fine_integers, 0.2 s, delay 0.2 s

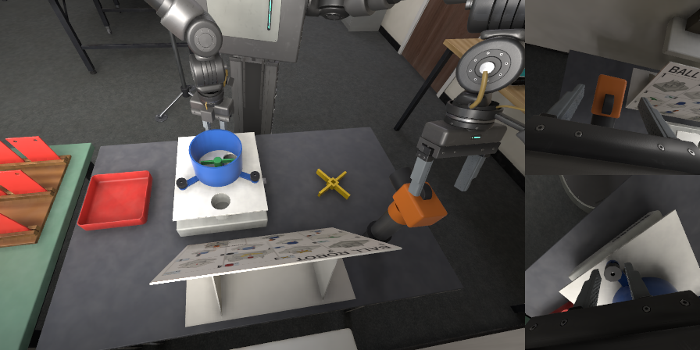R 387 -38 131, 1 0 -100, 11 99 0, 40. L 610 471 305, 39 12 -91, 29 -96 0, 88. Base. Camera 907 162 667, -58 -5 -81, -15 99 5
38743,-3830,13053,1653,31316,-72,3986,60998,47097,30487,-29795,-4443,-6335,8773,0,0,0

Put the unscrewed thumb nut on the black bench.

38684,-3850,13036,15195,27448,72,3986,60999,47088,30500,-29787,-4435,-6325,8773,0,0,2
